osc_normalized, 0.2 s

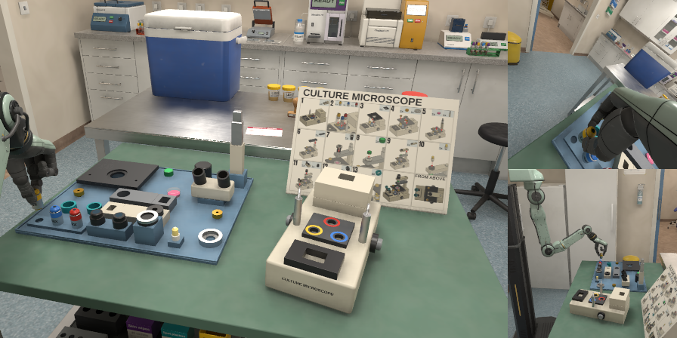R 555 109 93, 1 0 -100, 99 12 1, 8, tips 19 36 148, 21 74 150, 8 52 79, -13 50 70. Camera -233 -367 561, 89 -2 -45, -1 -100 3

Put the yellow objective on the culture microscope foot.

[-0.030, -0.168, 0.210, 0.001, -0.004, -0.077, 1.00, 0.000, 0.000, 0.000, 0.000, 0.000, 0.000, 0.000, 0.007, -0.006, 0.000, 0.005, -0.010]
